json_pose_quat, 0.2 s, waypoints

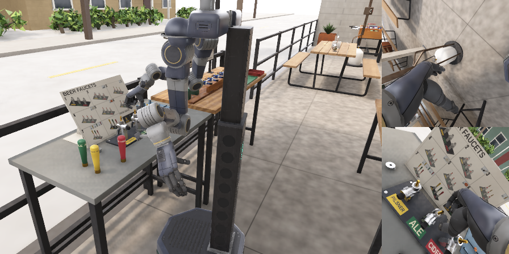R 423 -56 133, -3 -1 -100, 99 15 -3, 11, tips 17 29 107, 17 65 108, 6 43 73, -10 41 65, -21 39 59. L -29 463 138, -58 -43 -69, 5 -87 50, 96, tips 15 12 123, 21 -106 124, 4 -106 125, -13 -107 122, -28 -104 102. Base. Camera -269 1202 682, 26 -87 -42, -96 -30 3
{"right": {"position": [0.423, -0.056, 0.133], "rotation": [0.007, -0.654, -0.757, 0.013], "gripper": 0.011, "thumb": [0.017, 0.029, 0.107], "index": [0.017, 0.065, 0.108], "middle": [0.006, 0.043, 0.073], "ring": [-0.010, 0.041, 0.065], "little": [-0.021, 0.039, 0.059]}, "left": {"position": [-0.029, 0.463, 0.138], "rotation": [0.251, 0.917, -0.057, -0.303], "gripper": 0.096, "thumb": [0.015, 0.012, 0.123], "index": [0.021, -0.106, 0.124], "middle": [0.004, -0.106, 0.125], "ring": [-0.013, -0.107, 0.122], "little": [-0.028, -0.104, 0.102]}, "base": [0.000, 0.000, 0.000]}

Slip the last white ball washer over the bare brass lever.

{"right": {"position": [0.431, -0.086, 0.148], "rotation": [0.006, -0.654, -0.757, 0.020], "middle": [0.006, 0.043, 0.074], "little": [-0.021, 0.039, 0.060]}, "left": {"position": [-0.028, 0.463, 0.138], "rotation": [0.251, 0.918, -0.056, -0.303]}}
